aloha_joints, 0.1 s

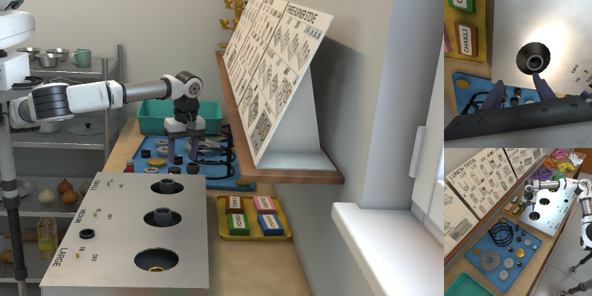R joints 64 109 -86 96 -64 90 -82, 730 -95 156, -5 10 -99, -90 -43 0, 60. Torso joints 579. Base. Camera 767 -1458 667, 5 94 -33, 100 -4 5
[1.111, 1.899, -1.508, 1.682, -1.125, 1.577, -1.426, 0.55, 0.579, 0.000, 0.000, 0.000]

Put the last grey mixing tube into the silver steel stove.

[0.997, 1.908, -1.514, 1.701, -1.161, 1.563, -1.297, 0.55, 0.581, 0.000, 0.000, 0.000]
